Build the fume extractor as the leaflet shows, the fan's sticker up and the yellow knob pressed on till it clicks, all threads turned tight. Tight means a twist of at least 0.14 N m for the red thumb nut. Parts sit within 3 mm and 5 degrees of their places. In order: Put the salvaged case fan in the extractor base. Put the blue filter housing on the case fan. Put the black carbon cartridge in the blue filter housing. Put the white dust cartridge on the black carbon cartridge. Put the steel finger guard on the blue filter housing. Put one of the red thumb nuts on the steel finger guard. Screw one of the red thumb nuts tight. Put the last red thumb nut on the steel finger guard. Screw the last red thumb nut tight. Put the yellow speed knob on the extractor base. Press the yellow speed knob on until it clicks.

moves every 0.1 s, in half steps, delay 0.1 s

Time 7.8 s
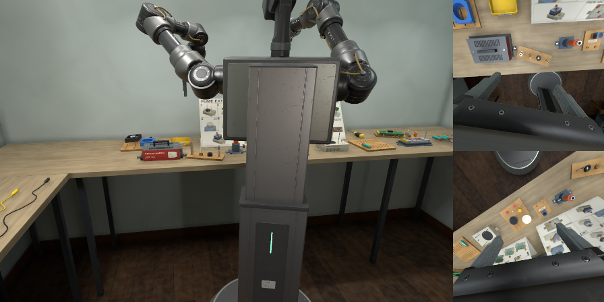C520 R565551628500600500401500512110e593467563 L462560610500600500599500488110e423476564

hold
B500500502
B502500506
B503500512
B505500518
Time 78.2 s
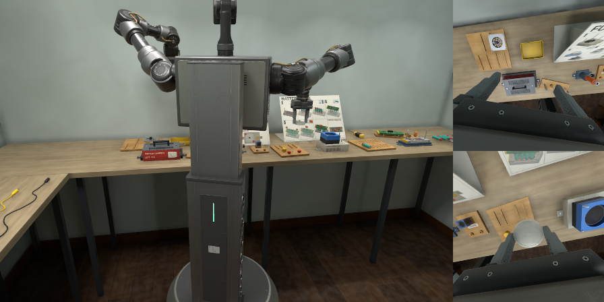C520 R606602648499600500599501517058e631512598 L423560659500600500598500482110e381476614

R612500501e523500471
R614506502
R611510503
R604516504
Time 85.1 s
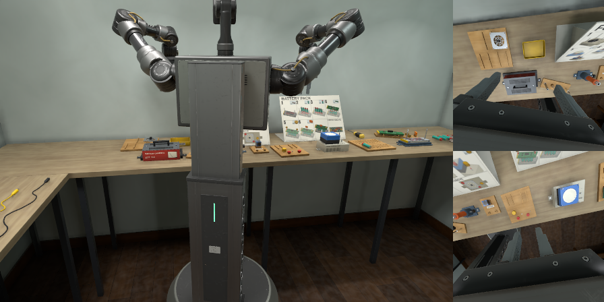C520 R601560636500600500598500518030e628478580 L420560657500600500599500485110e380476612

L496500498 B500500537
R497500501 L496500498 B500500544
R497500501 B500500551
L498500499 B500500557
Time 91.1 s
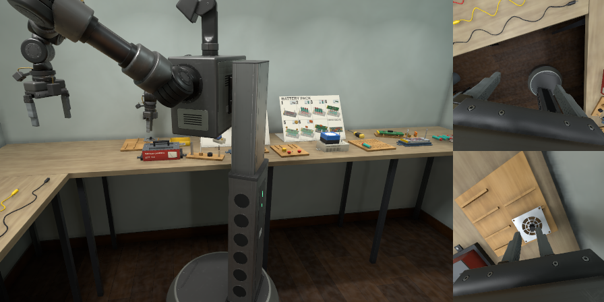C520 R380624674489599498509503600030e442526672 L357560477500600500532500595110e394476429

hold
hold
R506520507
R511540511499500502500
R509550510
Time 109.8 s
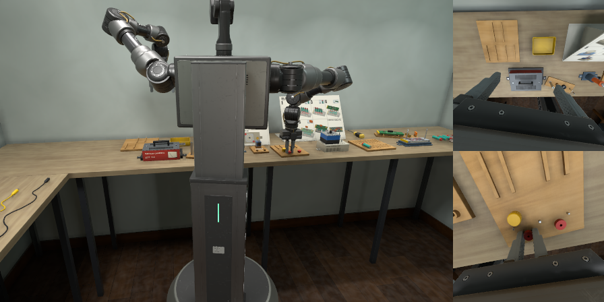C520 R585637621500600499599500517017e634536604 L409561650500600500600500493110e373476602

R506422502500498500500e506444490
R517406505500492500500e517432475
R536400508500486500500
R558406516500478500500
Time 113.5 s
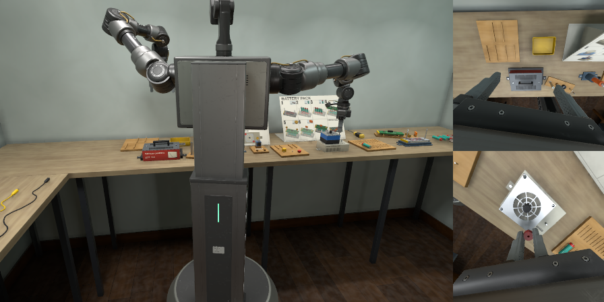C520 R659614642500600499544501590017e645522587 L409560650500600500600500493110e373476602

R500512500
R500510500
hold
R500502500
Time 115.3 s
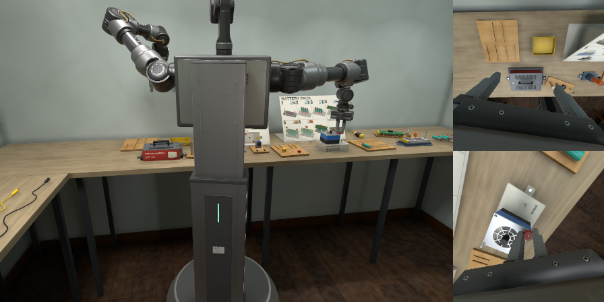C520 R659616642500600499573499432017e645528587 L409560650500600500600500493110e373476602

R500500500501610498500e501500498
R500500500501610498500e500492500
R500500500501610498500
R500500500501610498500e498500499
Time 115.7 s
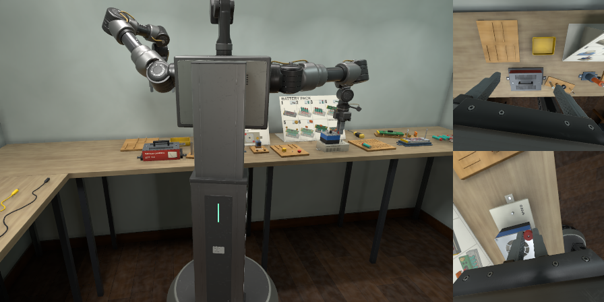C520 R659616642500600499513499401017e646527587 L409560650500600500600500493110e373476602

R500500500501610498500
R500500500501610498500e500502500
R500500500501610498500e499494502
R500500500501610498500
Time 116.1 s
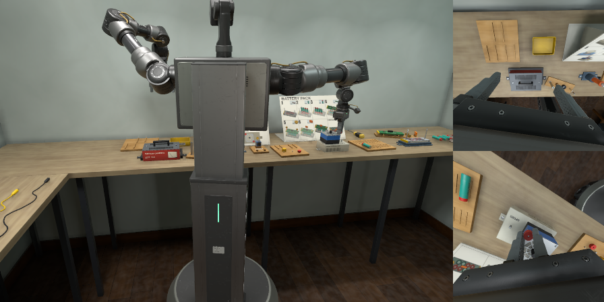C520 R659616642501600499439500421017e646528587 L409561650500600500600500493110e373477601

R500500500501610498500e500500500
R500500500501610498500
R500500500501610498500e503500497
R500500500503610499500e500496500
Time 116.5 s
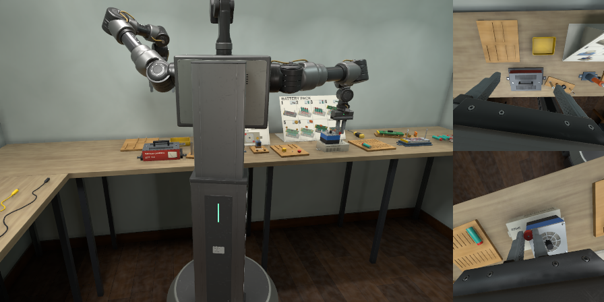C520 R659616642501600499401500488017e645528587 L409560650500600500600500493110e373476602

R500500500501610498500 Le501500498
R500500500501612498500e503506497
R500500500501610498500
R500500500501602498510
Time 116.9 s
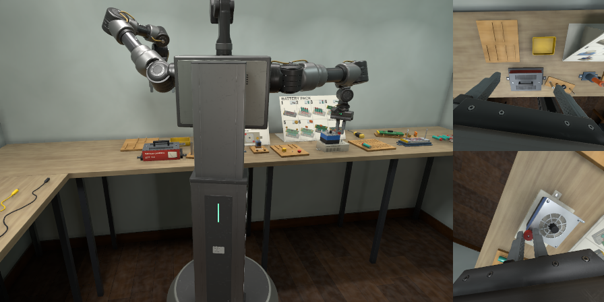C520 R659616642501600499428501570017e646529587 L409561650500600500600500493110e373476602

R500500500501566498509
R500500500500526500500
hold
R500500500500500500500
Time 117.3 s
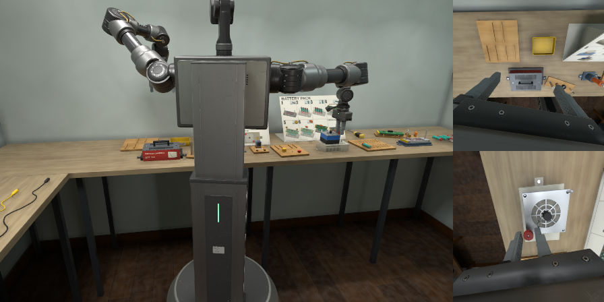C520 R659616642501600499469501595025e646530586 L409560650500600500600500493110e373476602

hold
R500502500500492500500
R499502502500454500500
R499500502500412500500e499490502
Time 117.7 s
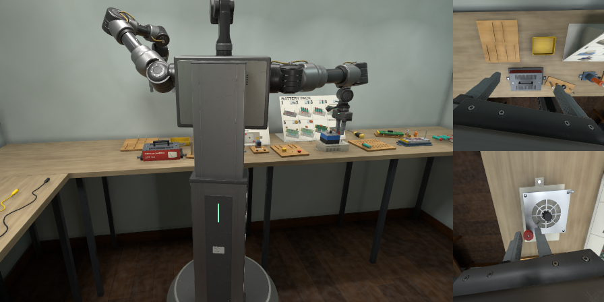C520 R659617642500600499465501594026e646530587 L409560650500600500600500493110e373476602

R500500500500388500500
R501498498499384502500
R500500500499384502500e498482504
R500500500500384500500
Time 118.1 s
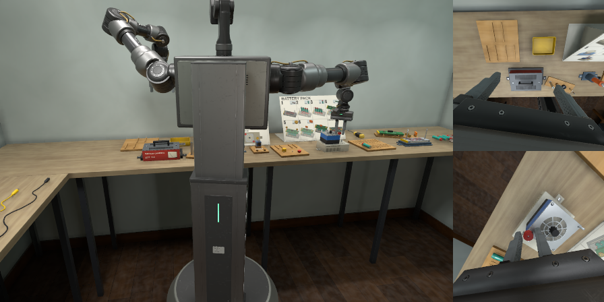C520 R659617642500600499409501542026e646528587 L409560650500600500600500493110e373476602

R500500500500382500500
R498500499499384502500
R500498500499384502500
R500498500500384500500
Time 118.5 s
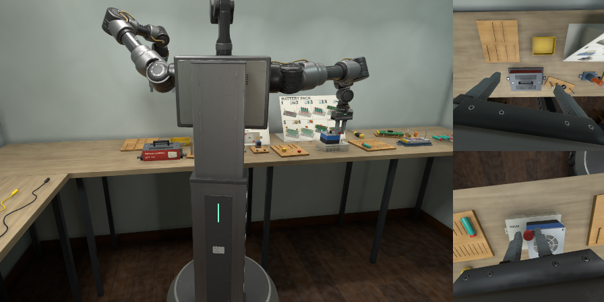C520 R659617642500600499408500461026e645525587 L409560650500600500600500493110e373476602

R500500500500382500500
R500500500500382500500
R500500500500384500500e500502500
R500500500500384500500
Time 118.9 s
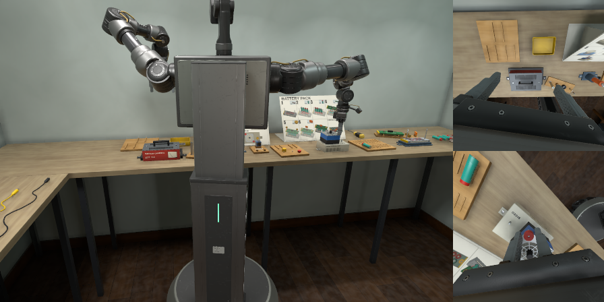C520 R659617642501600499468500405026e645523588 L409560650500600500600500493110e373476602

R501500498497384501500
R500500500497384501500e499498502
R500498500500386500500
R500500500500384500500e501500498
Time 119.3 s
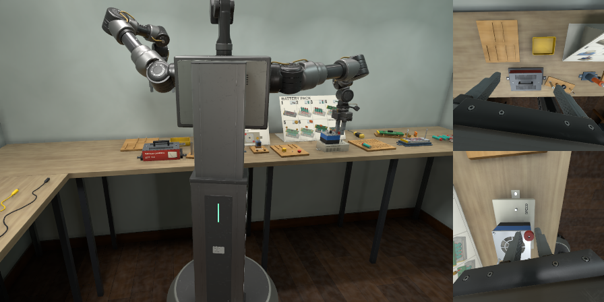C520 R659617642501600499548499412026e644523588 L409561650500600500600500493110e373476602

R500498500499384502500e500500500
R500500500499384502500
R500500500499382502500e504504495
R498500499499382502500
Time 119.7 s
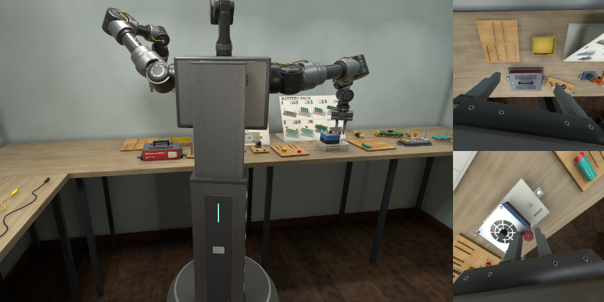C520 R659616642501600499597499476026e644523588 L409560650500600500600500493110e373476602

R501500498499384502500e500502500
R500500500500384500500
R500500500500384500500e500504500
R500498500499384502500
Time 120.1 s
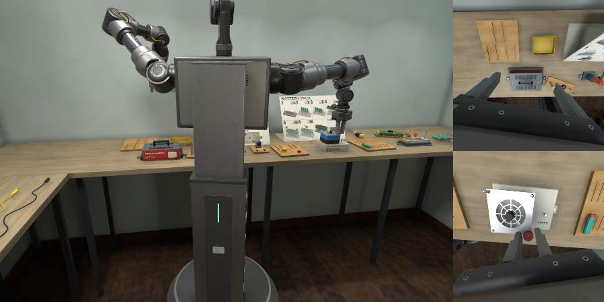C520 R659617642501600499583500556026e645523588 L409561650500600500600500493110e373476602

R501500498499384502500
R500500500499390502500
R498500499500428500500
hold
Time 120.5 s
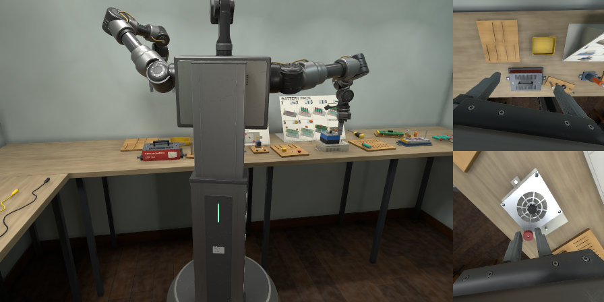C520 R659617642500600499519501598026e644522588 L409560650500600500600500493110e373476602

R500498500500496500500
R500498500500500500473
R500500500
hold
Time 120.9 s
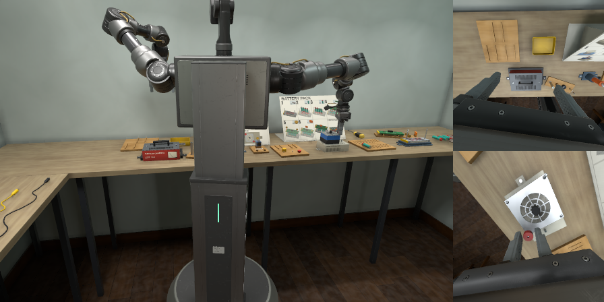C520 R659616642501600499514501599026e644522588 L409560650500600500600500493110e373476602

hold
hold
hold
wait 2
R500500500500546500500
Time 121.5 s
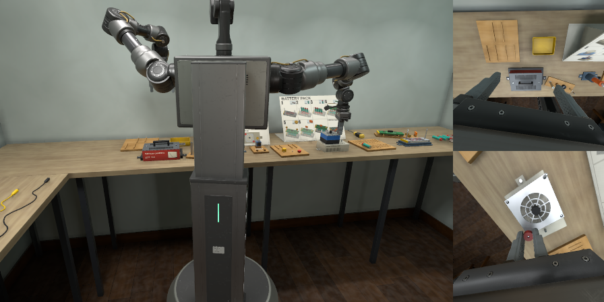C520 R659617642501600499514501599017e644522588 L409560650500600500600500493110e373476602

R500500500500594500500
R500500500500616500500
R500500500501616498500
R500500500501616498500
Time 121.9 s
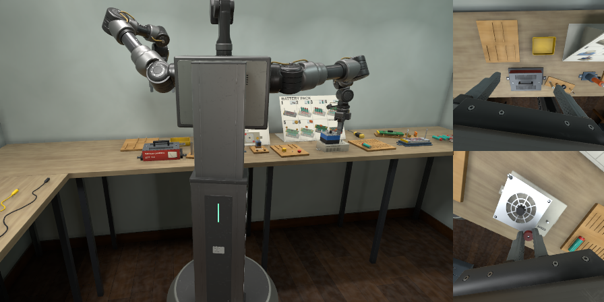C520 R659617642500600499569500572017e645524588 L409560650500600500600500493110e373476602

R500500500501618498500
R500500500501616498500
R500500500501618498500e501510498
R500500500501616498500
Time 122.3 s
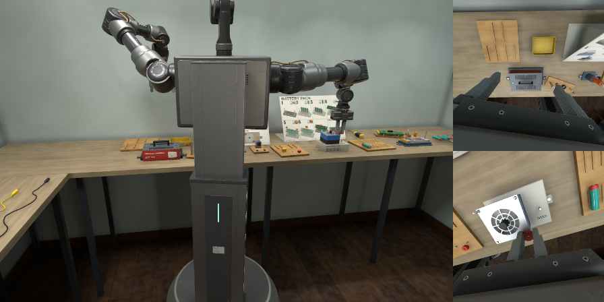C520 R659617642500600499600500507017e645527587 L409560650500600500600500493110e373476602

R500500500501616498500e503498497
R500500500501616498500
R500500500501618498500e501496498
R500500500501618498500
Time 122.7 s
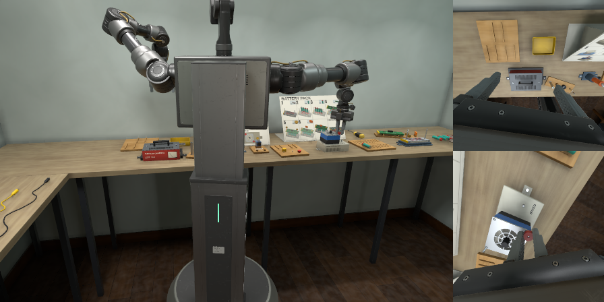C520 R659617642500600499565499424017e645528587 L409560650500600500600500493110e373476602

R500500500499616497500e502500501
R500498500499616497500e498496504
R499498502501616498500
R499498502501616498500e500500500
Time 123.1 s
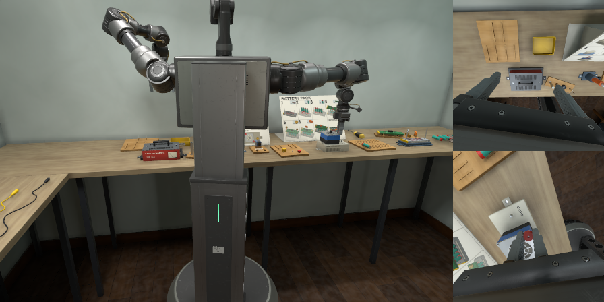C520 R659617642500600499498499400017e646528587 L409560650500600500600500493110e373476602

R499498502501616498500
R499498502501616498500e497498501
R499498502501616498500e499492502
R499498502501618498500
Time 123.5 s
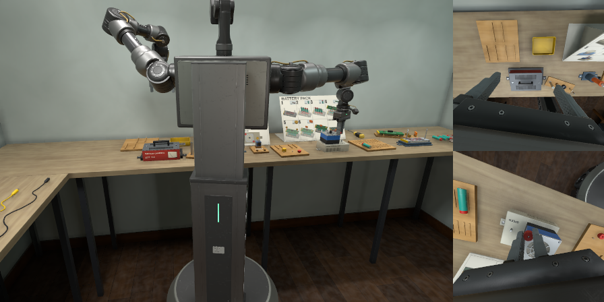C520 R659617642500600499425500434017e646528587 L409560650500600500600500493110e373476602

R499498502501618498500e503498499
R499498502501616498500
R499498502501616498500e503498499
R499498502501616498500
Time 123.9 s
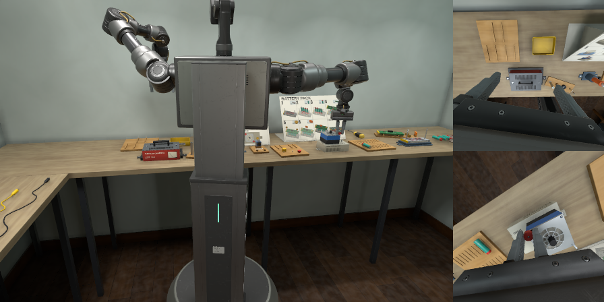C520 R659617642500600498402501521017e645528587 L409560650500600500600500493110e373476602

R499498502501618498500e503502499
R499498502501616498500
R501498503502608496510
R502498501501570498509
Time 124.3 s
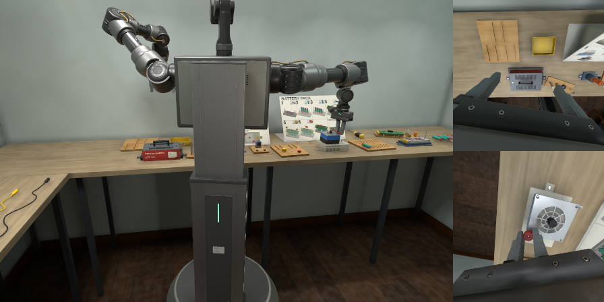C520 R659617642500600498450501586017e645529587 L410560650500600500600500493110e373476602

R500498500501530498500
hold
R501502498500492500500
R501502498500452500500
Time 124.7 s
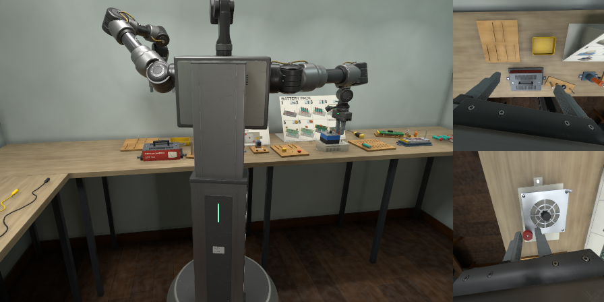C520 R659616642501600499470501595026e646530587 L409561650500600500600500493110e373476602

R500500500500410500500
R499498502499388502500e500484504
R500498500499384502500
R498500499499384502500
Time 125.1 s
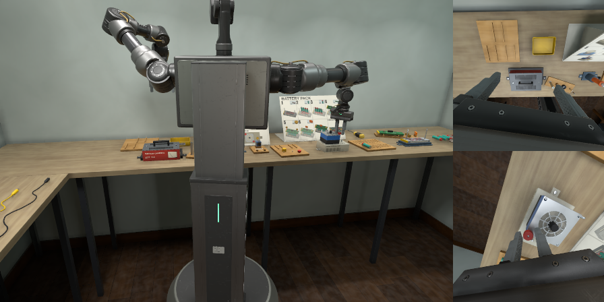C520 R659616642500600499419501559026e646529587 L409560650500600500600500493110e373476602

R499500497500384500500
R500500500500384500500e497484503
R500500500500384500500
R500498500499382502500
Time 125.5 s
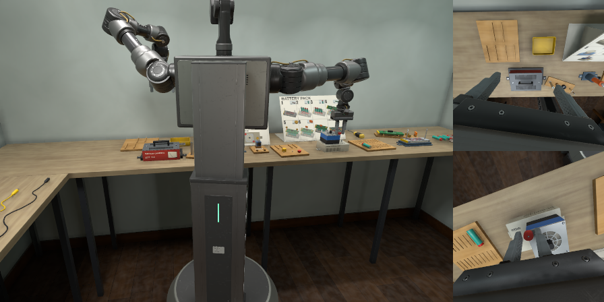C520 R659617642501600499400500491026e645526587 L409561650500600500600500493110e373476602

R500498500499384502500
R500500500500384500500
R500500500500384500500
R500500500500384500500e499502502
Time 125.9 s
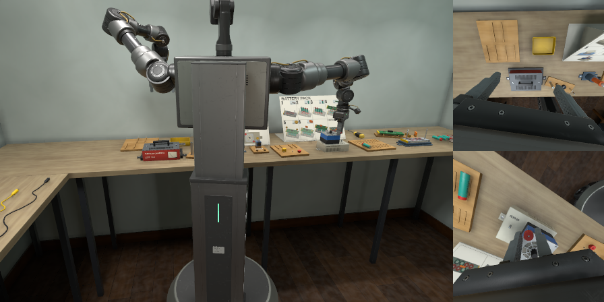C520 R659617642500600499449500414026e645524588 L409560650500600500600500493110e373476602

R500500500500384500500
R501500498500384500500e500504500
R500498500500384500500
R500500500499386502500e499502502
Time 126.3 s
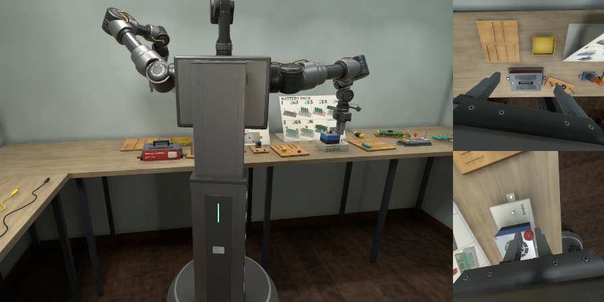C520 R659617642501600499519499402026e645524588 L409560650500600500600500493110e373476602

R499500502499384502500
R500500500500384500500e500502500
R500498500500382500500
R499500497500384500500e501504498
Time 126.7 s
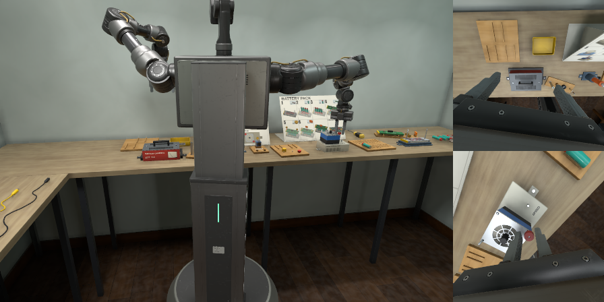C520 R659617642500600499585499448026e645524588 L409560650500600500600500493110e373476602

R500500500499384502500
R501500498499384502500e500502500
R499498502500382500500
R498500499500384500500e500502500
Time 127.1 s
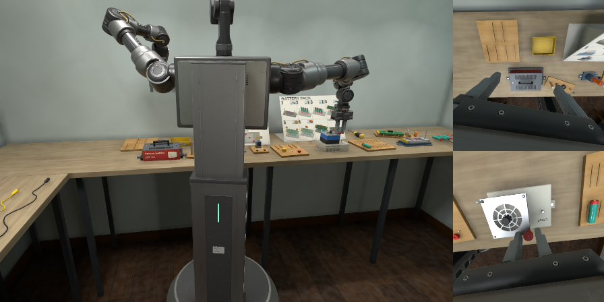C520 R659616642500600499593500537026e645524588 L409560650500600500600500493110e373476602

R500500500499384502500
R501500498499382502500
R500500500499390502500
R500500500500430500500
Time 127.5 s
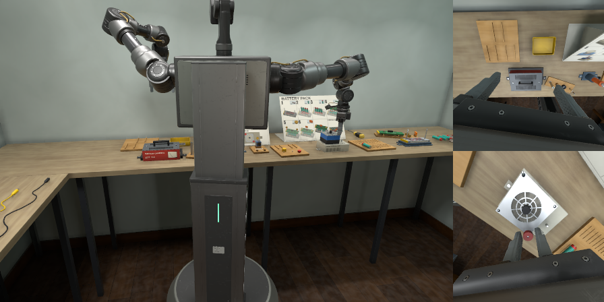C520 R659617642500600499535501594026e644523588 L409560650500600500600500493110e373476602

R500498500500472500500
hold
R500500500500500500473
hold
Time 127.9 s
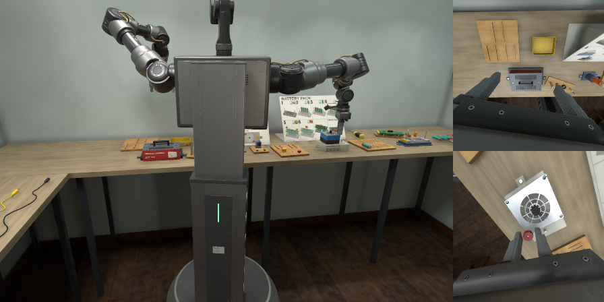C520 R659616642500600499514501599026e644522588 L409560650500600500600500493110e373476602

hold
hold
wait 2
R500500500500546500500
R500500500501594498500
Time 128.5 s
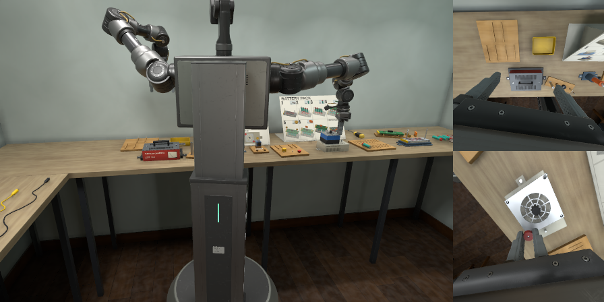C520 R659617642500600499514501599018e644522588 L409560650500600500600500493110e373476602

R500500500501616498500
R500500500501616498500
R500500500501616498500
R500500500501616498500
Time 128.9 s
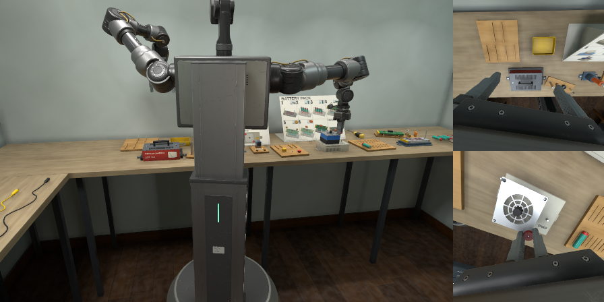C520 R659617642500600499577501564018e645525588 L409560650500600500600500493110e373476602

R500500500501616498500
R500500500501616498500
R500500500501616498500e501502498
R500500500501616498500
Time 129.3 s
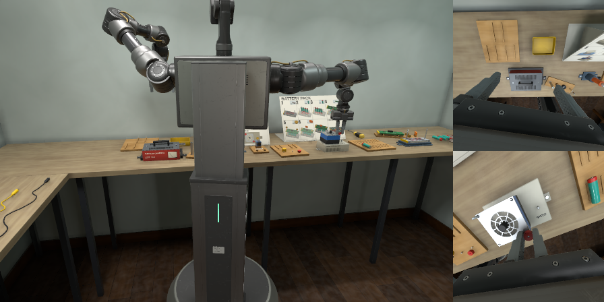C520 R659617642500600499600500497017e645528587 L409560650500600500600500493110e373476602

R500500500501616498500e503500497
R500500500501618498500e501496498
R500500500499616497500
R500500500499616497500e502500501
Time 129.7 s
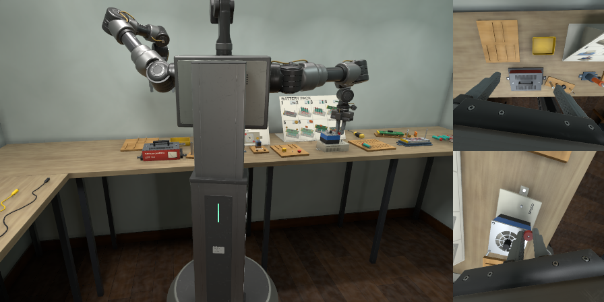C520 R659617642500600499565499424017e646528587 L409560650500600500600500493110e373476602

R500500500501616498500
R499500502501616498500e497500501
R499500502501616498500e499496502
R499500502501616498500
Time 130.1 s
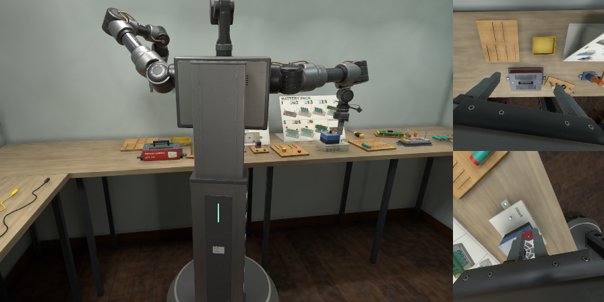C520 R659617642501600499487499401017e646528587 L409561650500600500600500493110e373476602

R499498502501616498500e503498499
R499498502501616498500
R499498502501616498500e499494502
R499498502503616499500
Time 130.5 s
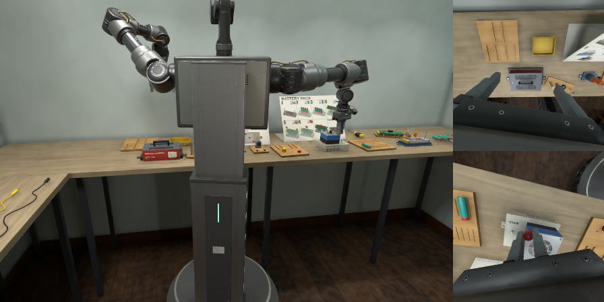C520 R659617642501600498413500451017e645528587 L410560650500600500600500493110e373476602

R499498502503616499500e500500496
R499498502501616498500e503498499
R499498502501618498500
R499498502501618498500e503500499
